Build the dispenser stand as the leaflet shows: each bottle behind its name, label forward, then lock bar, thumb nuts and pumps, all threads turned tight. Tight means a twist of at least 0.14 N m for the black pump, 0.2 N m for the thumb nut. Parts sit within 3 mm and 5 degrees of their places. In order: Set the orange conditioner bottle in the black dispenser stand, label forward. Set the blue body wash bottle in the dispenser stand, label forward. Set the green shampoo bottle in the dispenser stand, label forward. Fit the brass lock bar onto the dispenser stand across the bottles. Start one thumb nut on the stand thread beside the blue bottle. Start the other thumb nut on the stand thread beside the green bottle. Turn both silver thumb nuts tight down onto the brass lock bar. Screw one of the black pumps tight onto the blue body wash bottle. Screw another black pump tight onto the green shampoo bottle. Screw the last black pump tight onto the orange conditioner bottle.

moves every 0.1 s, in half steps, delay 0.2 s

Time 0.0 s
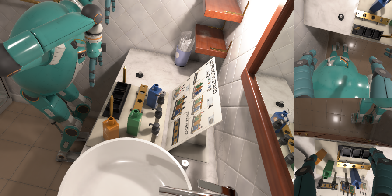C543 R465634427500600501500499600126t500425646i512574647m488574647e412595377 L470604502499600500501500400126t500575645i512426647m488426647e471568572

hold
B500499500
B500496499
B500492497
B500487495
B500483494
B500479493
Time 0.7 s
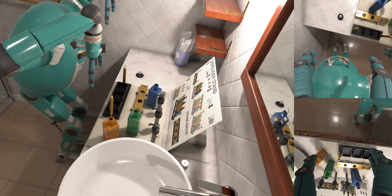C543 R465634425500600500501500600126t500425646i512574647m488574647e411595376 L470604500499600500500500400126t500575645i512426647m488426647e471568570

B500476491
B500473490
B499471489
B499468489
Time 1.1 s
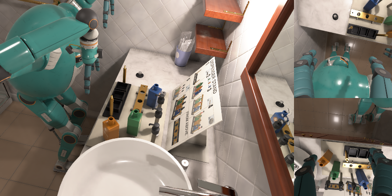C543 R463634415500600501503499600126t500425646i512574647m488574647e408595367 L470604489499600500498500400126t500575645i512426647m488426647e472568560

B500466488
B500464487
B500463486
B499462486
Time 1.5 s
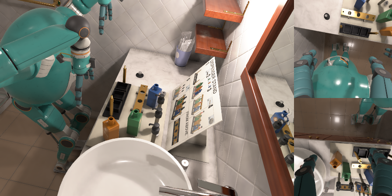C543 R459634399500600501506499600126t500425646i512574647m488574647e403595352 L469604473499600500495500400126t500575645i512426647m488426647e474568543

B499462487
B499463487
B500464487
B500464487
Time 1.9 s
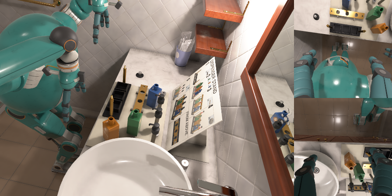C543 R454634379500600501510499599126t500425646i512574647m488574647e396595336 L467604453499600500491500400126t500575645i512426647m488426647e475568523

B500466488
B500468488
B499471489
B499473490
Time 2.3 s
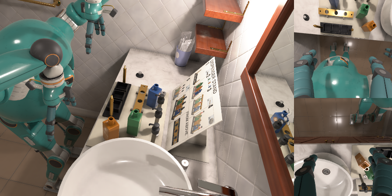C543 R449634361500600501514499599126t500425646i512574647m488574647e389595320 L465604435499600500487500401126t500575645i512426647m488426647e475568504

B500476492
B500480493
B500484494
B500488495
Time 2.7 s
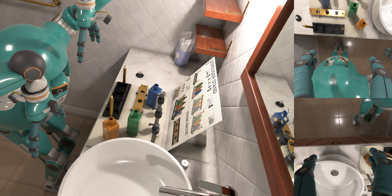C543 R444634348500600501517499599126t500425646i512574647m488574647e383595308 L462604420500600500484500401126t500575645i512426647m488426647e475568490

B500492497
B500496499
hold
hold
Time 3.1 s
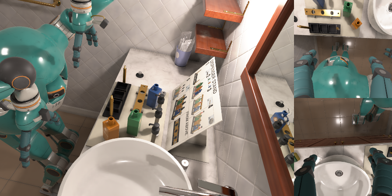C543 R442634341500600501519499598126t500425646i512574647m488574647e380595303 L460604414500600501482500402126t500575645i512426647m488426647e474568483

hold
hold
hold
L503506498t500495500i500505500m500505500
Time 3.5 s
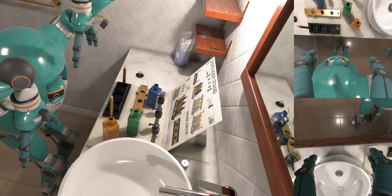C543 R442634341500600501519499598126t500425646i512574647m488574647e380595303 L461604414499600500482500402126t500575645i512426647m488426647e474568483

L507514493t500488500i500512500m500512500
L518524483t500488500i500512500m500512500
L525530473502500499500t500490500i500511500m500511500
L531536467t500493500i500511500m500511500
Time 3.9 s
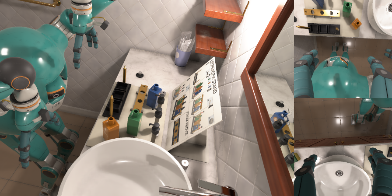C543 R442634341500600501519499598126t500425646i512574647m488574647e380595302 L461605413500600500482500402120t500570646i512432647m488432647e475569482

L531540467t500495500i500511500m500511500
L532542469502500499500t500495500i500511500m500511500
L532540469t500494500i500511500m500511500
L532540469t500492500i500511500m500511500
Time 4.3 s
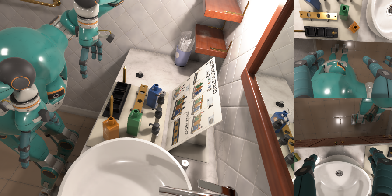C543 R442634341500600501519499598126t500425646i512574647m488574647e380595302 L467613406500600502482501402095t500558646i512446647m488446647e478573477

L532540469502498499500t500492500i500511500m500511500
L530540470t500491500i500512500m500512500
L530542470t500491500i500512500m500512500
L530542470500500500500t500491500i500512500m500512500
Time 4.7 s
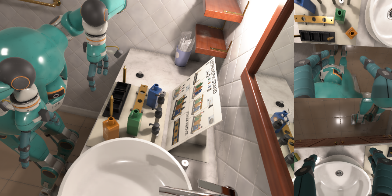C543 R442634341500600501519499598126t500425646i512574647m488574647e380595302 L474622400500600503483503402074t500550646i512459647m488459647e480578471

L530542470502500499500t500491500i500506500m500506500
L529544471502500499500t500489500i500505500m500505500
L525546473t500488500
L525548476502500499500t500496499i500505499m500505499
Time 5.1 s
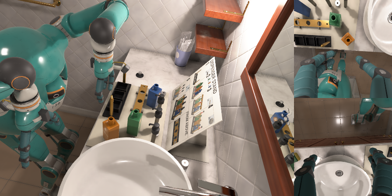C543 R442634341500600501519499598126t500425646i512574647m488574647e380595302 L481631393500600504483504402051t500540646i512472647m488472647e481584464

L521552481t500488496i500510497m500510497
L513556487t500497500i500499500m500499500e507522488
L505556494
L501546497500500500500i500495501m500495501
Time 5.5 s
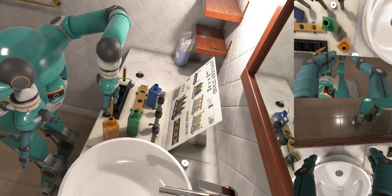C543 R442634341500600501519499598126t500425646i512574647m488574647e380595302 L486642388501600506483506402035t500529645i512477646m488477646e483590459

L500534500
L500518500
hold
hold
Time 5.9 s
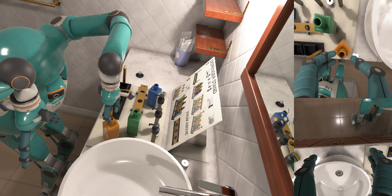C543 R442634341500600501519499598126t500425646i512574647m488574647e380595302 L487652387501600506483506402036t500528646i512474646m488474646e484594458

L498518501
L498534504502500499500t500495499i500504500m500504500
L499538506t500488499i500511500m500511500
L499530503t500491498i500506499m500506499
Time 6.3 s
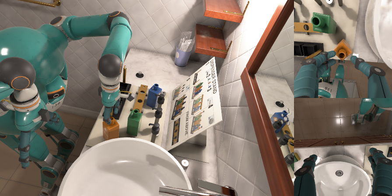C543 R442634341500600501519499598126t500425646i512574647m488574647e380594302 L487654387501600506483506402036t500528646i512474646m488474646e485595458

L500518500t500498500i500502500m500502500
Lt500499500i500501500m500501500
Lt500487496i500511497m500511497
Lt500498500i500502500m500502500
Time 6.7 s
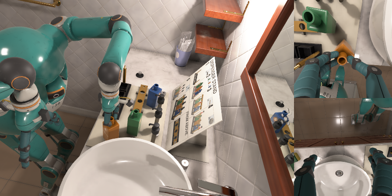C543 R442634341500600501519499598126t500425646i512574647m488574647e380595302 L486661387501600506483506402020t500519645i512481646m488481646e486598458

Lt500502501i500499501m500499501
Lt500491497i500507498m500507498
Lt500478489i500517493m500517493
Lt500471483i500523489m500523489
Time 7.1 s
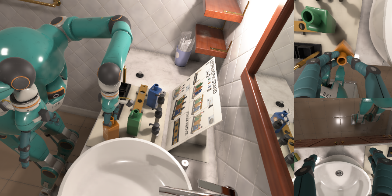C543 R442634341500600501519499598126t500425646i512574647m488574647e380594302 L486661387501600506483506402017t500517645i512483646m488483646e486598458

Lt500473485
Li500523490m500524489
Li500522490
hold
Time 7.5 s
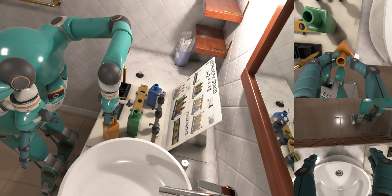C543 R442634341500600501519499598126t500425646i512574647m488574647e380595302 L486661387501600506483506402011t500513643i512486645m488485646e486598458

L500496500
L501476502500504500500
L502452506500508500500
L506444520500512500500
L513450537500518500500
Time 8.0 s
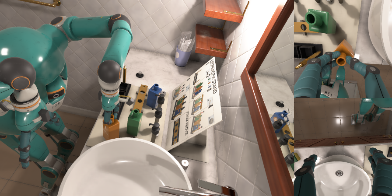C543 R442634341500600501519499598126t500425646i512574647m488574647e380595302 L487657388501600506481506402011t500513643i512486645m488485646e486597458

L524460564500524500500
L533472584500528500500
L538486598500530500500e519494596
L538496602500530500500e514498599
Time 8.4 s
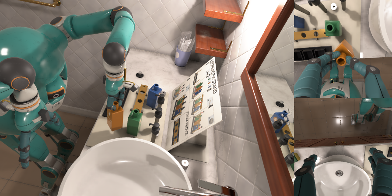C543 R442634341500600501519499598126t500425646i512574647m488574647e380594302 L490647398502600506467506406011t500513643i512486645m488485646e487592467

L538502602502530499500
L538506602503532501500
L537502601501532502500
L533504598500530500500
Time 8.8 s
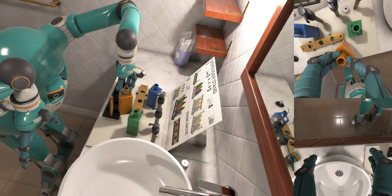C543 R442634341500600501519499598126t500425646i512574647m488574647e380595303 L499647420504600505446506416011t500513643i512486645m488485646e491592489

L518504590502526499500
L499504573502522499500
L474502551500520500500e481498554
L454502536501518502500
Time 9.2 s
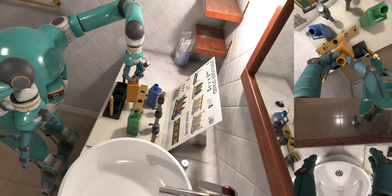C543 R442634341500600501519499598126t500425646i512574647m488574647e380594303 L504648441505600504429506430011t500513643i512486645m488485646e490596509

L438502523501518502500
L431506516501520502500
L448506509500516500500
L472508505500508500500
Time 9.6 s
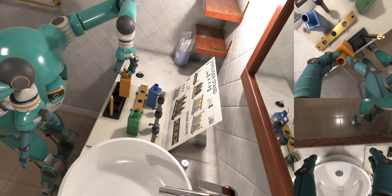C543 R442634341500600501519499598126t500425646i512574647m488574647e380594303 L494648448505600503420506441011t500513643i512486645m488485646e486596520

L487506502
hold
hold
hold
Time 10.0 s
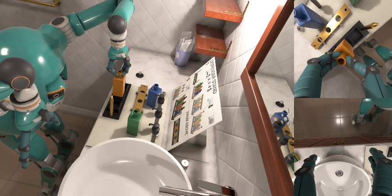C543 R442634341500600501519499598126t500425646i512574647m488574647e380594302 L488650449506600503416506445011t500513643i512486645m488485646e485596522

L500500500503502501500m500525488
L499504498504504499500
L499506496503504498500
L497506495503504498500
L498506497504502499500
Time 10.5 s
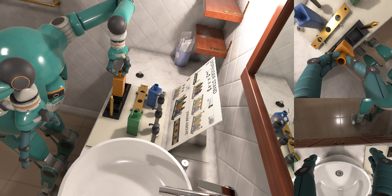C543 R442634341500600501519499598126t500425646i512574647m488574647e380594302 L488650449506600505416507447011t500513643i512486645m488485646e486596521

L499508498
L500512500500500500500
L500512500
L501510502
